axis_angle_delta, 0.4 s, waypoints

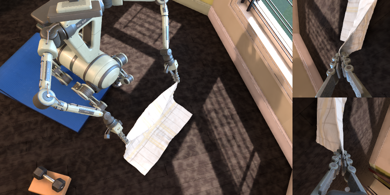R 646 -292 310, 60 1 -80, 80 0 60, 2. L 642 294 306, 55 -3 -83, -78 -39 -50, 2. Camera 1000 -649 1728, -27 42 -87, 80 60 4

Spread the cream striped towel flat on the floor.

right position: -7.3 0.0 -7.3; rotation: 0.07 0.99 0.08 4.5; gripper: 0.0
left position: -6.9 0.0 -6.9; rotation: 0.04 0.97 -0.25 7.6; gripper: 0.0
